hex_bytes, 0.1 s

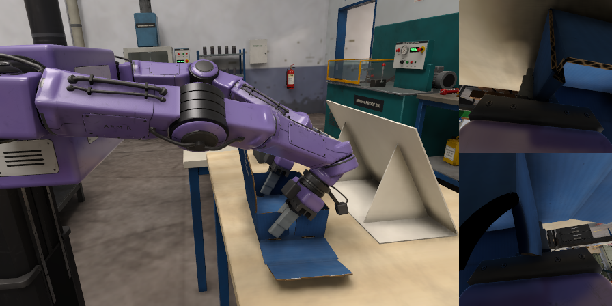R 92 380 588, -64 76 -8, 12 0 -99, 7. L 96 387 816, -46 89 -3, 7 0 -100, 14. Base. Camera 413, -1 31 95, 100 4 0

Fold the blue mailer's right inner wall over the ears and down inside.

800800800800800800F50800800800800800800DDE800800800
